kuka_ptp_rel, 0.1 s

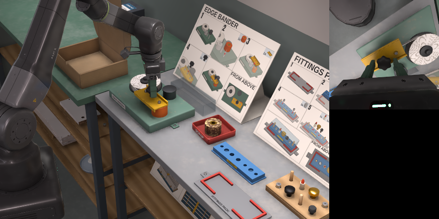R joints -38 48 77 0 55 -134, 537 289 108, 0 0 -100, 14 99 0, 52. Torso joints 478. Base. Camera 149 -1275 1095, 22 80 -55, 96 -28 -2

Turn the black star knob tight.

PTP_REL {A1 -0.03, A2 -0.06, A3 0.06, A4 0.00, A5 -0.01, A6 -0.11}
GRIP(30.0)
